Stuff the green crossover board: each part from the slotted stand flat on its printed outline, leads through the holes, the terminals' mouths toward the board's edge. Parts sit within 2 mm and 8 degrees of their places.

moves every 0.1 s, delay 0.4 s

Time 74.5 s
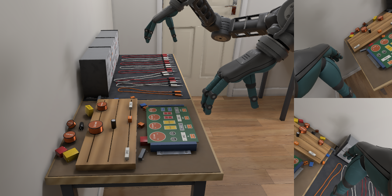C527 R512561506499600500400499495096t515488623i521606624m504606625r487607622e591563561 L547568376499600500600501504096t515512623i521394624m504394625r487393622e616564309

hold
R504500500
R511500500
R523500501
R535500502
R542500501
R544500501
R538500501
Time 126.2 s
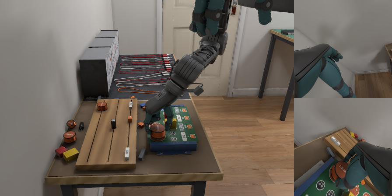C527 R505615417500600500404500473030t515516624i515578625m506545563r490544556e569565508 L529513335499600500590501544096t515512623i521394624m504394625r487393622e618509302

R499500500
hold
hold
hold
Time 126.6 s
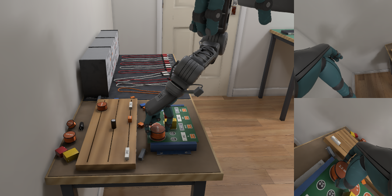C527 R505615417500600500404500473030t515516624i515578625m506545563r490544556e569565508 L529513335499600500590501544096t515512623i521394624m504394625r487393622e618509302

R500501500
R500502500
R500503500
R500503500t502511499i501489499
Rt500504500i500496500
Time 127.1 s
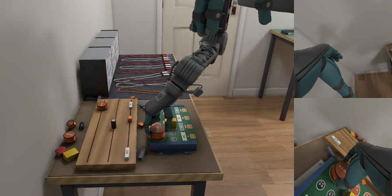C527 R505616417500600500404500473030t515516624i515578625m506545563r490544556e569565507 L529513335499600500590501544096t515512623i521394624m504394625r487393622e618509302

Rt500499500i500501500
Rt500497500i500503500
Rt500495500i500505500
Rt500495500i500505500m500499505r500498504
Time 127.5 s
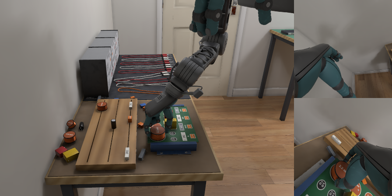C527 R505617417500600500404500473033t515515624i515579626m506545563r490544556e569565507 L529513335499600500590501544096t515512623i521394624m504394625r487393622e618509302

Rt500497500i500503500m500499506r500497506
Rm500500506r500497507
Rm500500506r500499506
Rm500500505r500500504
Rm500499504
Rm500500502r500500501
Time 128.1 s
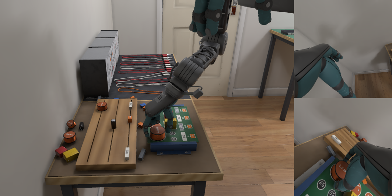C527 R505617417500600500404500473039t515510624i515584626m506544568r490541560e569565507 L529513335499600500590501544096t515512623i521394624m504394625r487393622e618509302

hold
hold
R500491500
R499481501
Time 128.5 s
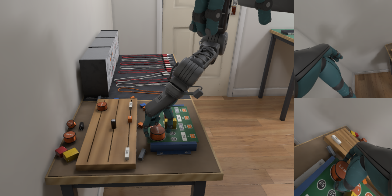C527 R505617417500600500404500473039t515510624i515584626m506544574r490540566e569565507 L529513335499600500590501544096t515512623i521394624m504394625r487393622e618509302

R492472507501499500500
R482472516501498500500t500504500i500496500
R469481527500496500500
R461493535500495500500
R457501540500494500500t500505500i500496500e473488534
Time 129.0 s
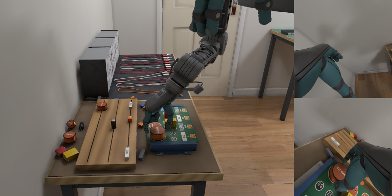C527 R505611418500600500404500472039t515510624i515584626m506544574r490540566e568565508 L529513335499600500590501544096t515512623i521394624m504394625r487393622e618509302

R456502540500494500500t500499500i500499500
R455502540500494500500t499500500
R456501539500494500500t500499500
R456502540500494500500i500501500
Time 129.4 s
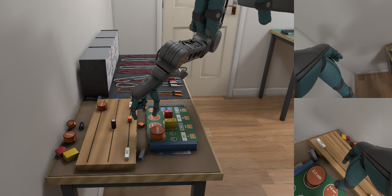C527 R490606431500600500406500466033t515514624i515579626m506544574r490540566e560562518 L529513335499600500590501544096t515512623i521394624m504394625r487393622e618509302

R456502540500494500500
R456502540500494500500
R457502539500494500500
R461505536500495500500
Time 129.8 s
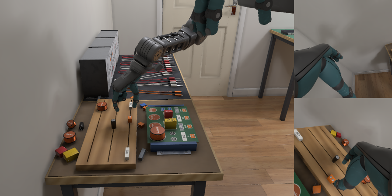C527 R472607446500600500409500458033t515514624i515579626m506544574r490540566e550555530 L529513335499600500590501544096t515512623i521394624m504394625r487393622e618509301

R467507531500496501500
R479512519500497500500
R491514509500498500500
R498511502
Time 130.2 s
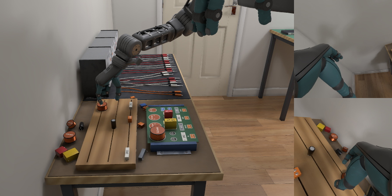C527 R455608462500600500413500450033t515514624i515579626m506544574r490540566e540547538 L529513335499600500590501544096t515512623i521394624m504394625r487393622e618509301

hold
hold
hold
R501507499
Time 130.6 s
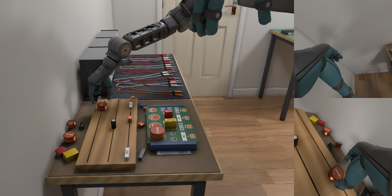C527 R449612467499600500415500448033t515514624i515579626m506544574r490540566e537545538 L529513335499600499590501544096t515512623i521394624m504394625r487393622e618509302

R502513499499500500500
R502515499
R501513500
R500508500
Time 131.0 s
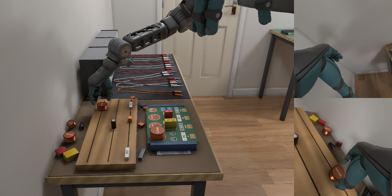C527 R449613467499600500415499448033t515514624i515579626m506544574r490540566e537545538 L529513335499600500590501544096t515512623i521394624m504394625r487393622e618509301

hold
R500500500
Rt500505500i500495500
hold
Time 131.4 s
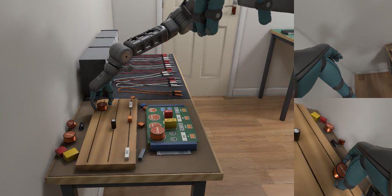C527 R450618467499600499415499448033t515514624i515579626m506544574r490540566e538547536 L529513335499600500590501544096t515512623i521394624m504394625r487393622e618509302

Rt500505500i500495500
Rt500504500i500495500
Rt500504500
Rt500501500i500499500
Rt500505499i500494499
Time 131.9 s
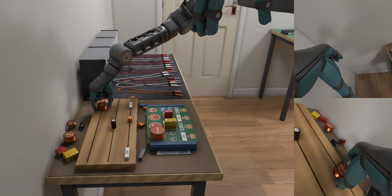C527 R450618467499600499415499448027t515518624i515576626m506544574r490540566e538547536 L529513335499600500590501544096t515512623i521394624m504394625r487393622e618509302

Rt501510498i501489498m500500497r500500497
R500499500t501514497i502485496
R500495500i502486497m500500497r500500497
R500490500t501515497i502485497m500500497r500500497
R500488500i501485497m500500497
R500490500m500500497r500500497
R500494500m500500497r500501497
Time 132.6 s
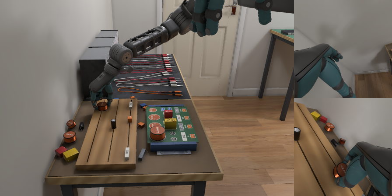C527 R450618467499600499415499448022t515521624i516572625m506544571r490540563e538547536 L529513335499600500590501544096t515512623i521394624m504394625r487393622e618509302

hold
Rm500500497r500501498
hold
Rm500501497r500501498
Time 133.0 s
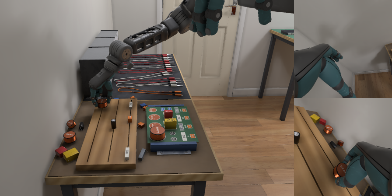C527 R450614467499600499415499448022t515521624i515572625m506544568r490540560e538546538 L529513335499600500590501544096t515512623i521394624m504394625r487393622e618509301

R502495498
R506487496
R515484490
R527488483
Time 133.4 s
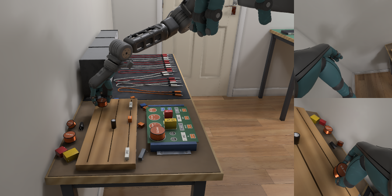C527 R450614467499600499415499448022t515521624i515572625m506544564r490542557e538546538 L529513335499600500590501544096t515512623i521394624m504394625r487393622e618509301

R538495475
R544499471
R546500470500499500500
R546499470
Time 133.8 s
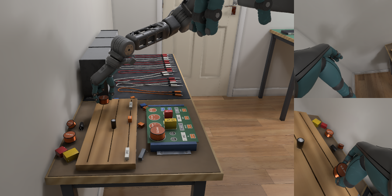C527 R455609463499600500415499448023t515521624i515572625m506545563r490542556e540546539 L529513335499600500590501544096t515512623i521394624m504394625r487393622e618509301

R546499470e522511492
R546500470
R546500471
R546500471499500499500
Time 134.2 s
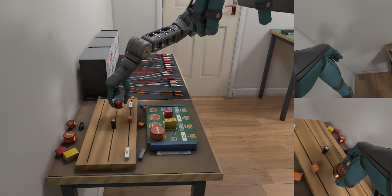C527 R474608452499600500415499447023t515521624i515572625m506545563r490542556e550551537 L529513335499600500590501544096t515512623i521394624m504394625r487393622e618509302

R543502473
R537505476
R526509483
R514513491
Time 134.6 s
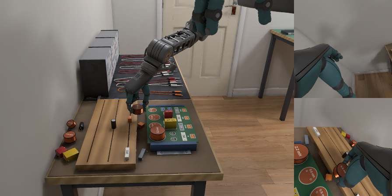C527 R492608440499600499415499447023t515521624i515572625m506545563r490542556e560555532 L529513335499600500590501544096t515512623i521394624m504394625r487393622e618509302

R505512497
R501508499
hold
hold
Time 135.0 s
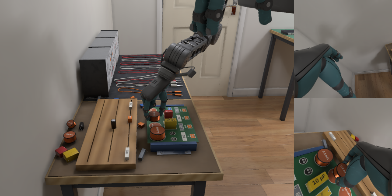C527 R504612433500600499415499447023t515521624i515572625m506545563r490542556e567558527 L529513335499600499590501544096t515512623i521394624m504394625r487393622e618509302

hold
hold
R498501501
R498502502t500515497r500501500
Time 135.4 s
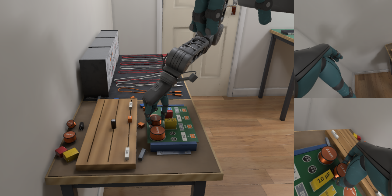C527 R504614433500600499415499447023t515521624i515572625m506545563r490542556e568558527 L529513335499600500590501544096t515512623i521394624m504394625r487393622e618509301

R498502502
R499502501
R500502500
R500502500
hold
R500502500
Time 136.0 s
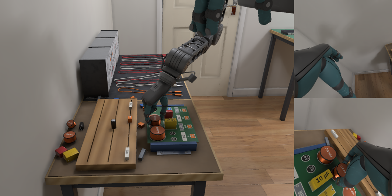C527 R503615433500600499415499447023t514521624i515572625m506545563r490543556e567558527 L529513335499600500590501544096t515512623i521394624m504394625r487393622e618509301

R500502500
R500502500
hold
hold
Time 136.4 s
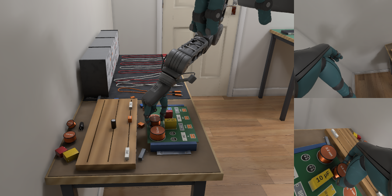C527 R503615433500600499415499447023t514521624i515572625m506545563r490543556e567558527 L529513335499600500590501544096t515512623i521394624m504394625r487393622e618509301

R500499500
R500498500
R500496500
R500496500
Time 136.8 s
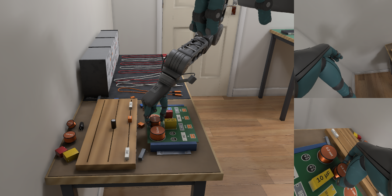C527 R503616433500600499415499447023t514521624i515572625m506545563r490543556e567558527 L529513335499600500590501544096t515512623i521394624m504394625r487393622e618509302

R500497500
hold
hold
hold
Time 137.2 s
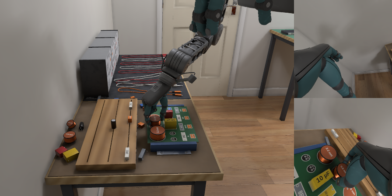C527 R503615433500600499415499447023t514521624i515572625m506545563r490543556e567558527 L529513335499600500590501544096t515512623i521394624m504394625r487393622e618509301

R500500500500501500500
hold
R501501500500501500500
R500502500
R500502499
R500502499
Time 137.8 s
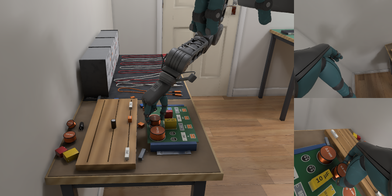C527 R503615433500600499415499448023t514521624i515572625m506545563r490543556e568558527 L529513335499600500590501544096t515512623i521394624m504394625r487393622e618509301

hold
R500502500
R500502500
R500502500
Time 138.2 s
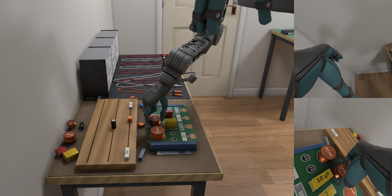C527 R503615433500600499414499448023t514521624i515572625m506545563r490543556e568559526 L529513335499600500590501544096t515512623i521394624m504394625r487393622e618509302

hold
hold
Rt502515497
hold
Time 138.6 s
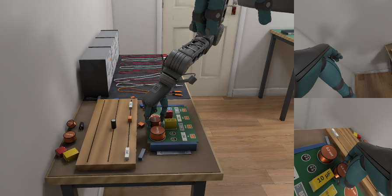C527 R504616433500600499414499448023t514521624i515572625m506545563r490543556e568559526 L529513335499600500590501544096t515512623i521394624m504394625r487393622e618509302

hold
R500501500
R500502500
R500503500
R500503500t501511498i501489498
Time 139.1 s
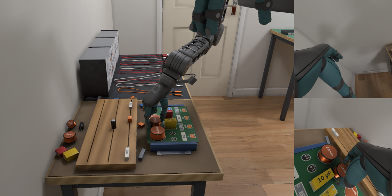C527 R504616433500600499414499448023t515521624i515572625m506545563r490543556e568559526 L529513335499600500590501544096t515512623i521394624m504394625r487393622e618509301

Rt500504500i500496500
Rt500499500i500501500
Rt500497500i500503500
Rt500495500i500505500
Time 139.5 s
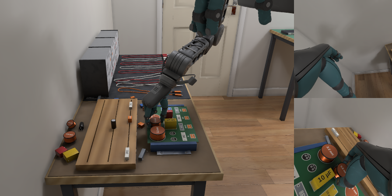C527 R504617433500600499414499448023t515521624i515572625m506545563r490543556e568559526 L529513335499600500590501544096t515512623i521394624m504394625r487393622e618509301

Rt500495500i500505500m500499505r500498504
Rt500497500m500500506r500499505
Rm500500506r500499505
Rm500500506r500499505
Rm500499505r500499505
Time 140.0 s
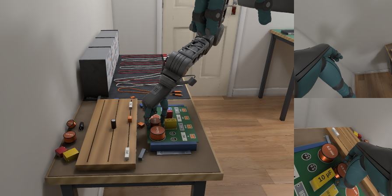C527 R504618433500600499414499448029t515517624i515577626m506545563r490543556e568559526 L529513335499600500590501544096t515512623i521394624m504394625r487393622e618509302

Rm500499504r500499504
hold
Rm500500501
hold
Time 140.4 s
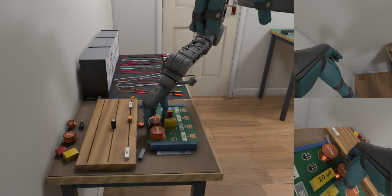C527 R504618433500600499414499448032t515515624i515579626m506544571r490541563e568559526 L529513335499600500590501544096t515512623i521394624m504394625r488393622e618509301

R500495500
R500486500
R495478502500503500500
R488474505500508500500
R480480508500513500500t500512500i500488500e498503493
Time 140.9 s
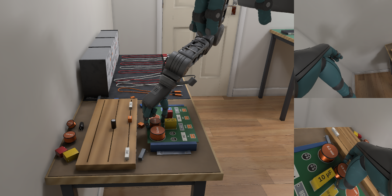C527 R504617433500600499414499448032t515515624i515579626m506543574r490540566e568559526 L529513335499600500590501544096t515512623i521394624m504394625r487393622e618509301

R472491510500517501500t501504500i501496500
R468500513501519501500t500503500i500496500
R467503513501520501500t500504500i500494500
R469504513501519501500t500504500i500494500
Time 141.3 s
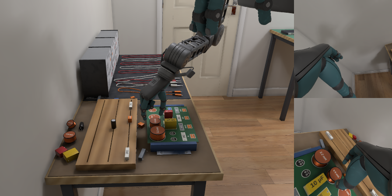C527 R499608435500600499410499457028t515517624i515577626m506543574r490540566e568559525 L529513335499600500590501544096t515512623i521394624m504394625r488393622e618509302

R472505511500518501500t500504500i500495500
R478507509500514501500t500502499i500495499
R486512505501509500500t501508499i501491498m500500498r500500499
R494512503501504500500t500502499i500497499m500501500r500499500
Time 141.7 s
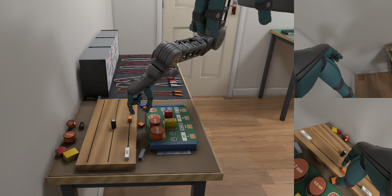C527 R487609440499600500402499482018t515523625i515569626m506543574r490540566e568562517 L529513335499600499590501544096t515512623i521394624m504394625r487393622e618509302

R498507501t500506499i500495499m500500499r500500499
Rt499498501i499505501m500500501r500500501
hold
Rt500497501m500500501
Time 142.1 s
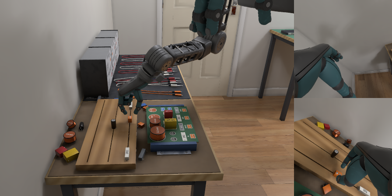C527 R480613442499600500400499497009t516529624i516562624m506544573r490540565e567564512 L529513335499600499590501544096t515512623i521394624m504394625r487393622e618509302

R500501500
R501506500
R501511501
R501513501
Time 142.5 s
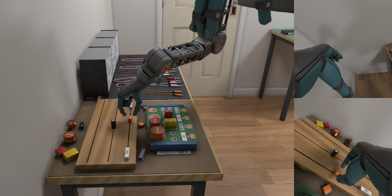C527 R480613443498600500400498497013t515527624i515566625m506544574r490540566e567564512 L529513335499600500590501544096t515512623i521394624m504394625r487393622e618509302

R500511501
hold
R500502500
hold
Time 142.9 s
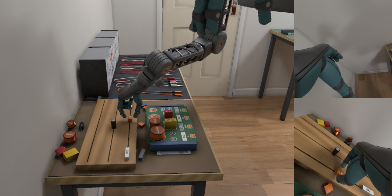C527 R480617443498600500400498497013t515527624i515566625m506544574r490540566e567564512 L529513335499600500590501544096t515512623i521394624m504394625r487393622e618509302

Rt500506500i500495500
hold
Ri501495500
Rt500505500i501495500
Rt500503499i500496499
